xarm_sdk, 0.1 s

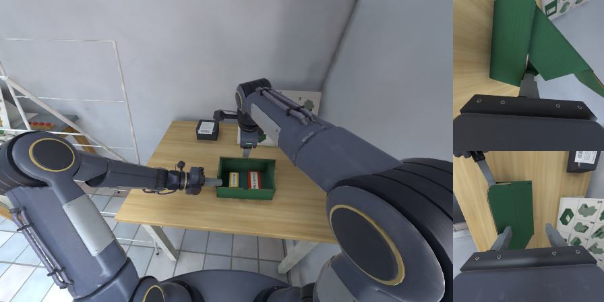R 492 -46 1053, 34 0 -94, 94 0 34, 72. L 443 50 890, 22 -91 -34, 8 -33 94, 0. Base. Camera 55 4 1430, 73 3 -69, 4 -100 0
right.set_servo_cartesian([492.2, -45.5, 1052.6, 160.0, 0.2, 90.0])
right.set_gripper_position(556)
left.set_servo_cartesian([443.3, 49.7, 890.1, 110.1, -0.1, 13.8])
left.set_gripper_position(0)
base.move(0.0, 0.0, 0.0)

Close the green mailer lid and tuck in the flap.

right.set_servo_cartesian([488.2, -45.3, 1049.7, 160.0, 0.1, 90.0])
right.set_gripper_position(557)
left.set_servo_cartesian([442.9, 49.3, 889.3, 110.2, 0.0, 13.7])
base.move(0.1, -0.1, 0.0)
